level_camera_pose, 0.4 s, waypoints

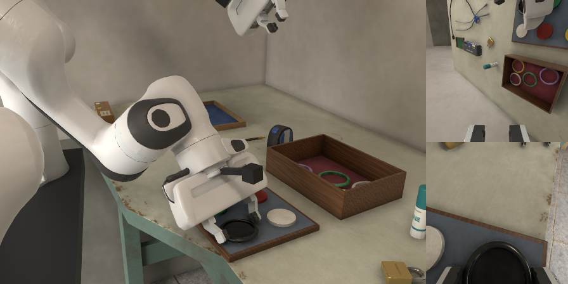R 41 421 635, 45 77 -45, -71 0 -71, 68. L 126 109 891, 40 71 -58, -40 71 58, 24. Camera 1248, 0 39 92, 100 1 0
R510605409545577455429500429068 L532527473540571442460571558024

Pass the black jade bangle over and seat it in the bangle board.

R510605409545577455429500429080
